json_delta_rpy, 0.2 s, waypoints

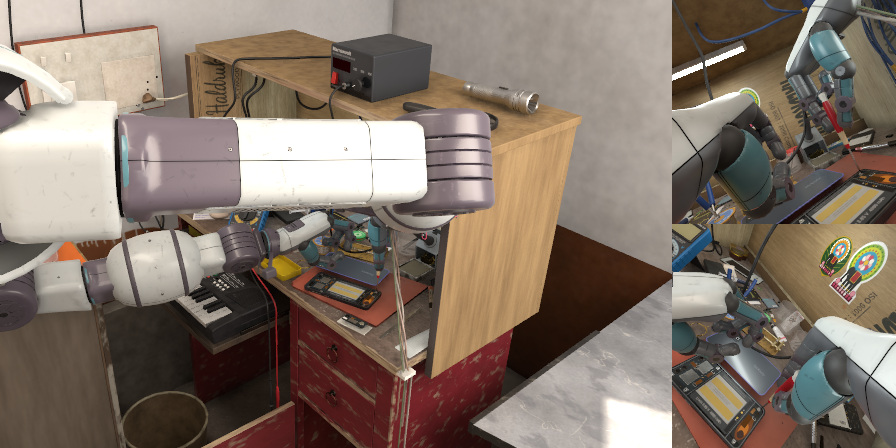R 803 1 858, 3 7 -100, 79 61 7, 0, tips 22 44 153, 25 70 155, 9 56 79. L 793 100 830, 71 -25 -65, -66 5 -75, 0, tips 24 -45 133, 27 -72 135, 9 -54 93. Base. Camera -74 -853 1592, 58 66 -47, 76 -65 3

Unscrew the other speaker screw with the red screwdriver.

{"right": {"position": {"x": -1.3, "y": 1.4, "z": 2.0}, "rotation": {"roll": -0.1, "pitch": 0.2, "yaw": -6.7}, "thumb": {"thumb_x": 2.3, "thumb_y": 13.1, "thumb_z": -4.0}, "index": {"index_x": 1.7, "index_y": -14.2, "index_z": -4.9}, "middle": {"middle_x": 0.0, "middle_y": 0.0, "middle_z": -0.1}}, "left": {"position": {"x": 0.0, "y": 0.1, "z": 0.2}, "thumb": {"thumb_x": -0.4, "thumb_y": 0.4, "thumb_z": 0.1}, "index": {"index_x": -0.3, "index_y": -0.2, "index_z": 0.1}, "middle": {"middle_x": -0.3, "middle_y": -0.1, "middle_z": -0.5}}, "base": {"forward": -0.1, "left": 0.0, "turn_left": 0.0}}
